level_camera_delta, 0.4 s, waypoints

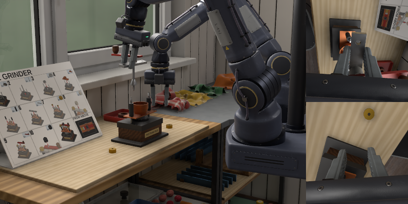R 25 396 1783, 0 100 0, 99 0 -11, 36. L -84 227 1617, -17 98 10, -82 -20 54, 21. Base. Camera 520, 0 22 98, 100 0 0

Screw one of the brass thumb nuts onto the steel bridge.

R536545547500474500500 L522521544501500500479 B500500500
